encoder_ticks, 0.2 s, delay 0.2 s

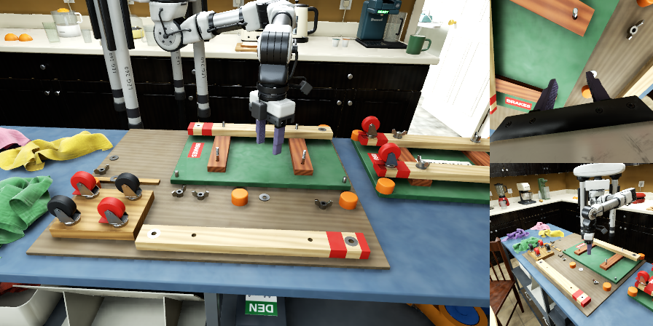R joints -45 104 97 89 76 83 -134, 799 2 921, 0 0 -100, 100 1 0, 55. Torso joints 618. Base. Camera 1288 -400 1263, -70 47 -54, 55 83 2
1540,3229,3156,3066,2914,2995,528,55,618,0,0,2048

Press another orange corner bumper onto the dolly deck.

1684,3209,3172,2973,2922,2995,530,55,618,0,0,2048
